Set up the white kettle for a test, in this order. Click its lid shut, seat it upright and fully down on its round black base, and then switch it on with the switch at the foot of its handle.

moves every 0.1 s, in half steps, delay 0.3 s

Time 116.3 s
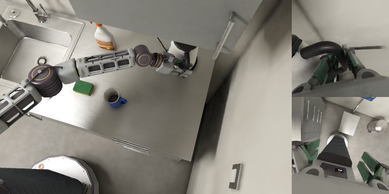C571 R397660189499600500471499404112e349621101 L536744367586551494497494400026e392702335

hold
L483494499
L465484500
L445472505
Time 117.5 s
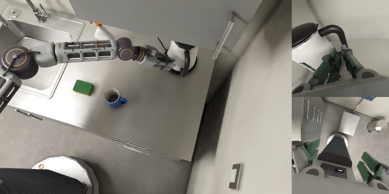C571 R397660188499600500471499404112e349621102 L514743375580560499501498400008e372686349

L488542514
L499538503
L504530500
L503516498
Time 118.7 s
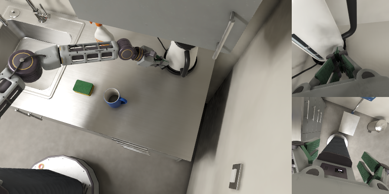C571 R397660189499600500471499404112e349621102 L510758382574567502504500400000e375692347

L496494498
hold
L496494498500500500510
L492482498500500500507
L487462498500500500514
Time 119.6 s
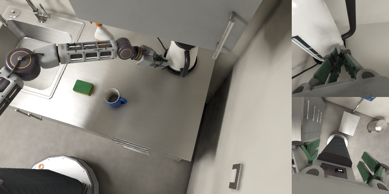C571 R397660189499600500471499404112e349621102 L509754382575567503504500400010e372687349

L549460453500502484500
L551462453499502482508
L540466462500500484500
L527472470500500488500
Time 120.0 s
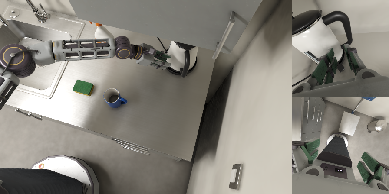C571 R396660188499600500471499404112e349621102 L514743375580560503504500400041e373687349

L513480483500500493500
hold
hold
L496496498
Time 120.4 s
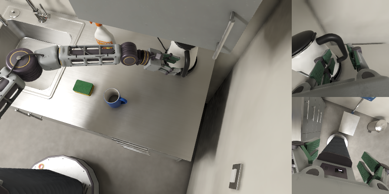C571 R397660189499600500471499404112e349621102 L523737368585552502503499400047e376690347

L498496497
L508502498
L522512498
L535520500499502498500e550548466
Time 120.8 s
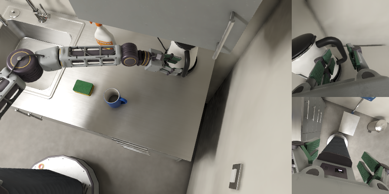C571 R397660189499600500471499404112e349621102 L523737368585552502503499400047e376691347

L542524500499502498497e560550455
L539516500
L531510498
L517498497
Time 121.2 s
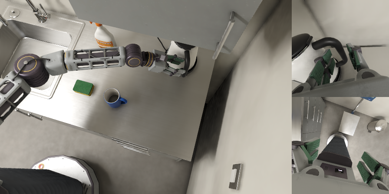C571 R397660189499600500471499404112e349621102 L530741368586552501502499400047e384699341

L502496496
hold
L493494500502500499460
L496494498500500500460
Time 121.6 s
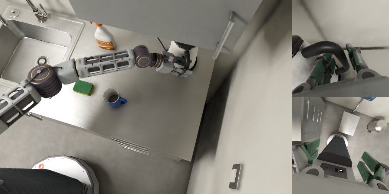C571 R397660189499600500471499404112e349621102 L536743368586552501502498400044e391703336

L497496499500500500460
L496496498500500500466
hold
hold
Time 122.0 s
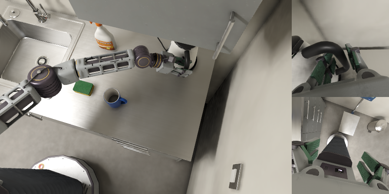C571 R397660189499600500471499404112e349621102 L536743368586552501502498400029e391703336

hold
hold
hold
hold
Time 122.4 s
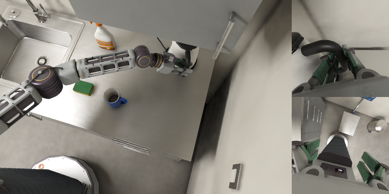C571 R397660189499600500471499404112e349621102 L536744368586552499502496400024e391703336

hold
hold
L493486500
hold
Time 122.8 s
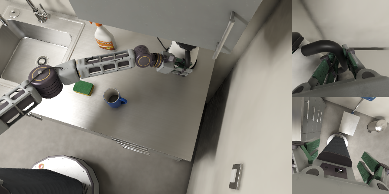C571 R397660189499600500471499404112e349621102 L536744368586552499502496400024e391703336

hold
L493486500
hold
hold
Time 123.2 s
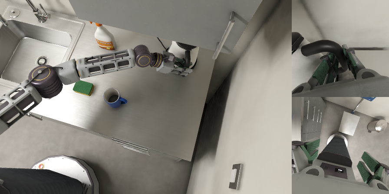C571 R397660189499600500471499404112e349621102 L536744368586552499502495400024e391703336

L489474497510500497500
L485456495509500492500
L482446478511500491500
L479446452511502491500
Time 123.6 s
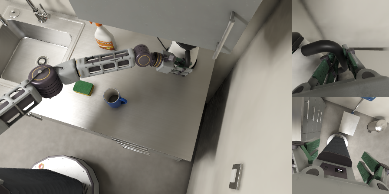C571 R397660189499600500471499404112e349621101 L536743368586552499502495400024e390703337

L479462429509506495500
L481480418
L487494415509506499500
L489492416509506499500
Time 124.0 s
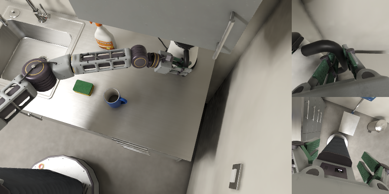C571 R397660189499600499471499404112e348621101 L534735362588547498501494400024e382697343

L488490417511506498500
L486490418511506498500
L484490419509506499500
L485490416509506499500
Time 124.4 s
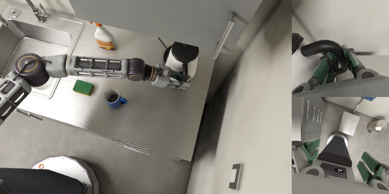C571 R397660189499600500471499404112e349621101 L532736343588547495497494400024e379694345

L486494418511506498500
L488498421511506498500
L488510437
L491522457512504497500
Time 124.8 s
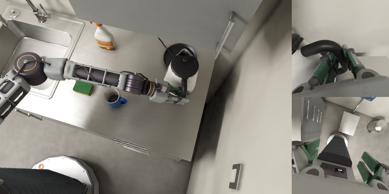C571 R397660189499600500471499404112e349621102 L530736326588547492494494400024e379695345

L492528479
L492522491512502500500
L493508500512500500500
hold
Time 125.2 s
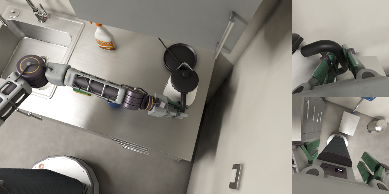C571 R397660189499600500471499404112e349621102 L529742313588546490491496401024e381698344

hold
hold
L495488499512500497500
hold
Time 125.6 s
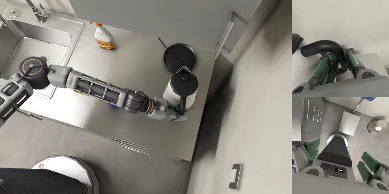C571 R397660189499600500471499404112e349621102 L529745313588547490491496401024e381699343

L497490495
L504492479511500498500
L510494466
L514496457
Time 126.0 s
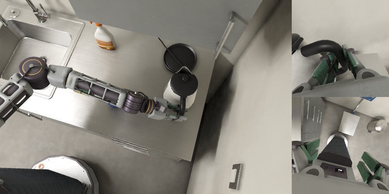C571 R397660189499600500471499404112e349621102 L529745313588547490491497400024e381700343

L514496457
L510494462
L505492474e521512481
hold
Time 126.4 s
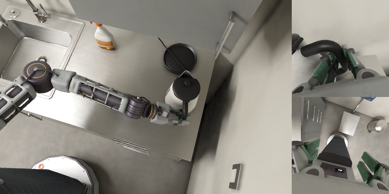C571 R397660189499600500471499404112e349621102 L532747306588547491491498400024e385706339

hold
hold
hold
hold
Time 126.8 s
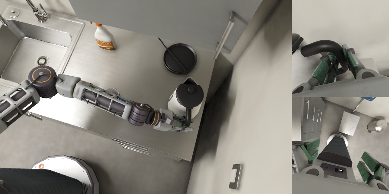C571 R397660189499600500471499404112e349621102 L534747302588546491491497400024e387706337

L495488496512500497500
L496490498
L496490498
hold
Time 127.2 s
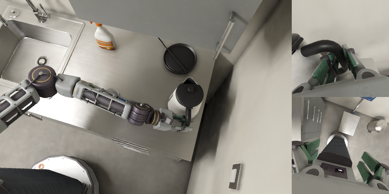C571 R397660189499600500471499404112e349621102 L534747302588547491491498400024e387707337

L495488499
hold
hold
L495490499
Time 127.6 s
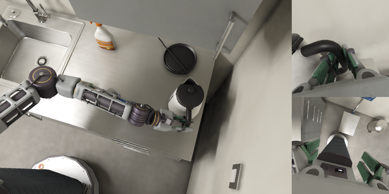C571 R397660189499600500471499404112e349621102 L535748301588546491491498400024e387707337

L495494499
L495498499
L493500500
L493498500
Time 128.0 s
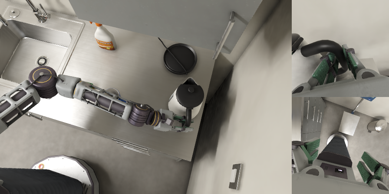C571 R397660189499600500471499404112e349621102 L535748301588546491491498400024e388707337

L495496499
L493488497
hold
hold
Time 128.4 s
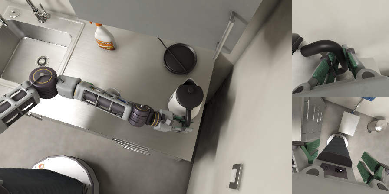C571 R397660189499600500471499404112e349621102 L535750301588546491491499400024e387708337

hold
hold
hold
L497494499500500500523
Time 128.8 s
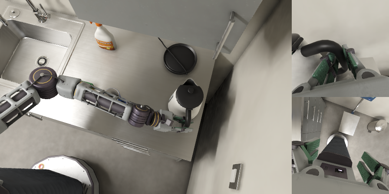C571 R397660189499600500471499404112e349621102 L534750301588546491491499400024e387708337

hold
L495496499
hold
hold
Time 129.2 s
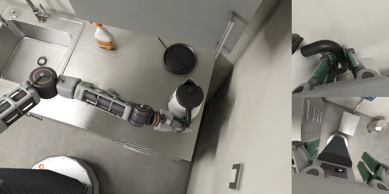C571 R397660189499600500471499404112e349621102 L535749302588546490491496401027e388708337

hold
L493500500
L477492500
L457482502
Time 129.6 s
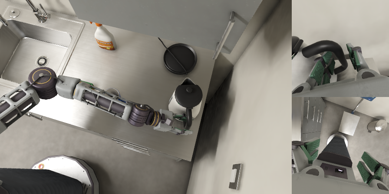C571 R397660188499600500471499404112e349621102 L535749301588546491491498400047e388708336

L442472504
L438466505
L446470504
L462478502
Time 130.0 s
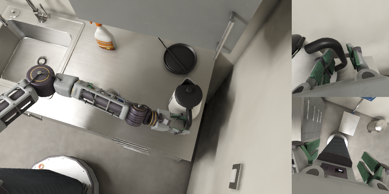C571 R397660189499600500471499404112e349621102 L529747302588546491491499400047e382703342

L478490499
L492494498
hold
hold
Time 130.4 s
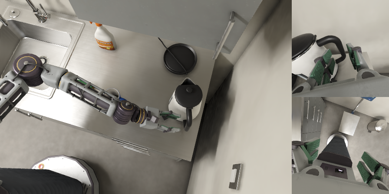C571 R396660189499600500471499404112e349621102 L519742303588546491491499400047e377695346

hold
hold
L496496500
hold
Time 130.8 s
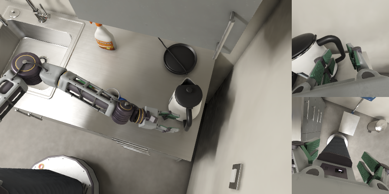C571 R397660189499600500471499404112e349621102 L519742303588546491491498400047e377695346

L496498500
hold
hold
hold
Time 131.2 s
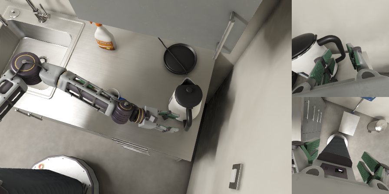C571 R397660189499600500471499404112e349621102 L519742303588546491491498400047e377695346

L474484504500500500495
L452472513501498502485
L443470541501490502500
L441476570501482502490
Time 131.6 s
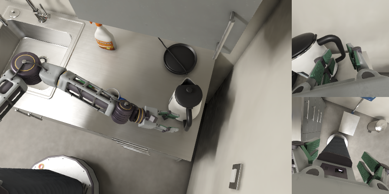C571 R397660189499600500471499404112e349621102 L517742303588547491491498400043e375692347

L451484594502476503500
L462490604500472504492
L469494609499470503500
L475494610501472502494
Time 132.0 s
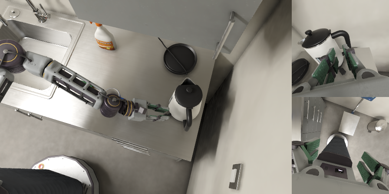C571 R396660189499600500471499404112e349621102 L506737317588548502503499400023e367674351

L480494612501474502500
L488494612501474502500
L497496611501476502500
L502498613503480501497
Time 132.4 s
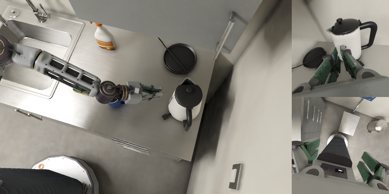C571 R397660189499600500471499404112e349621102 L501736342585549520523499403011e362666351

L507500610502482499500
L510500610501482497500
L512500609501480497500
L510498610502480499500
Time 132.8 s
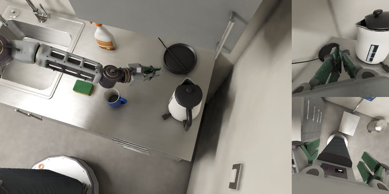C571 R397660189499600500471499404112e349621102 L502737366580549533538500408006e363667351

L509498609502482499500
L512496609501482497494
L512498607501482497500
L510500599503484498500
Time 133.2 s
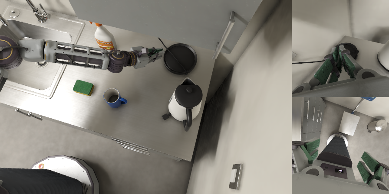C571 R397660189499600500471499404112e349621102 L505738391575549544551500414006e367674351

L506500576503488498500
L502498550502490499500
L500494523
hold
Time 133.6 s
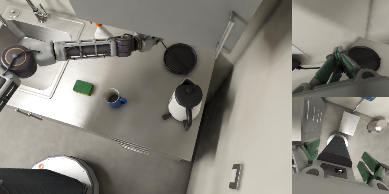C571 R397660189499600500471499404112e349621102 L508739412570548553560500420000e374689348

L495492496
hold
hold
R497508499e506510506 L496506498e507518496
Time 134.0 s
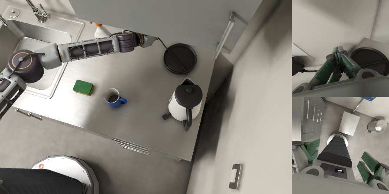C571 R397660188499600500471499404112e349621101 L508739415569547555562501421000e375692347

R497524499e506526506 L496522498e507534496
R496542498e505542504 L496538498e507550496
R496548498e507548503 L496546498e507556496
R496548498e507548503 L496546498e507556496
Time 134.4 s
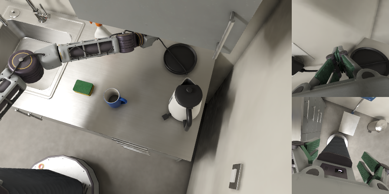C571 R397663189499600500471499404112e349623102 L508741416569547555562500421000e376694347

R496542498e505544504 L495540496e505552497
R496536498e506542506 L495534496e505550497
R496526498e504538507 L495522499e503544498
Re503524510 L495510499e503530498
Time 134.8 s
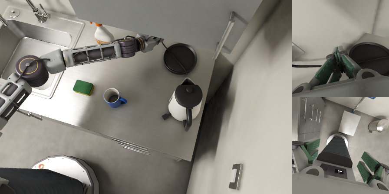C571 R397674189499600499471499404112e349634101 L508752415569547555562501421000e376705347

hold
hold
hold
hold
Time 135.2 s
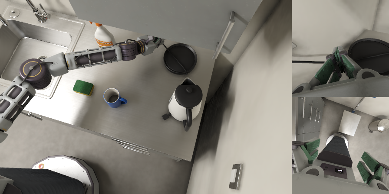C571 R397678189499600500471499404112e349639102 L508756416569547555562501421000e376710347

L513502483
L531506470500502500500
L545512459
L549512457500502500500
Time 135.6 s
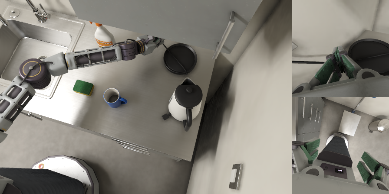C571 R396678189499600500471499404112e349639102 L509756415569547555562501421000e377711347

L550514454
L549512457499502498500
L547514458498502501500
L544516460498502501500
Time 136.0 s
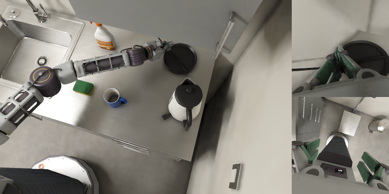C571 R397678188499600500471499404112e349639102 L520760406570548553560500420000e386720340

L530522473498502501500
L513528487498502504500
L501528495496502505500
R496498500 L497524495496502505500
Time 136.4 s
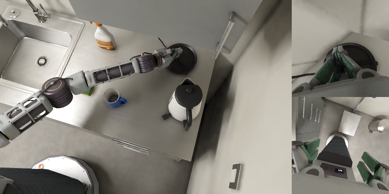C571 R397678188499600500471499404112e349639102 L531765399570550551559500419000e398724329

L489512493495500508500
L481500488493498509500
L477498486493496511500
L478500487493496511500
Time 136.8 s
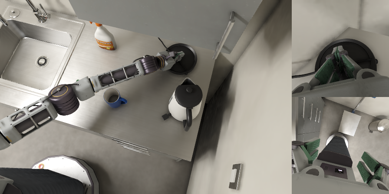C571 R397678189499600500471499404112e349639102 L532770398568554548558500419000e403723323

L480500486493496509500
L478500487493496509500
L479500489493496509500
L481500488492496510500
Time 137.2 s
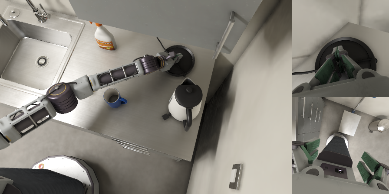C571 R397678189499600500471499404112e349639102 L528771395563562547560500420000e400723326

L482500485492496510500
L480500486493496509500
L481500488493496509500
L483500491493496509500
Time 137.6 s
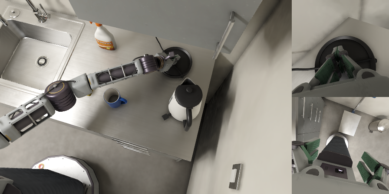C571 R397678189499600500471499404112e349639102 L525771393557568546563500422000e399722328

L487500494
hold
hold
L495500499
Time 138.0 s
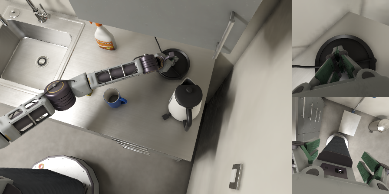C571 R397678189499600500471499404112e349639102 L523771392552573544565500424000e399722328

hold
L496496498
L494492494498500501500
L485492490497502502500
L476492487498506504500
L473494486498508504500
